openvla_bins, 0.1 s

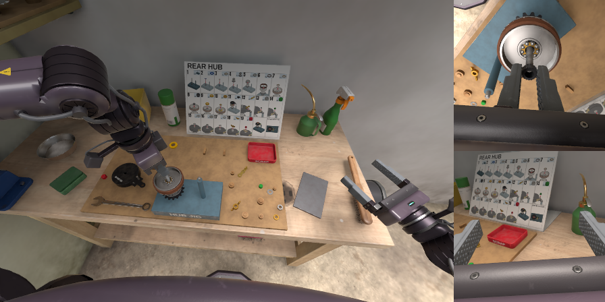R 359 57 479, -44 -70 57, 90 -34 28, 110. L -175 48 492, 13 56 82, -56 -64 52, 17. Base. Camera 622, 0 -63 -78

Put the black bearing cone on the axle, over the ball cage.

128 128 128 128 128 128 255 128 131 132 128 128 128 20 128 128 128
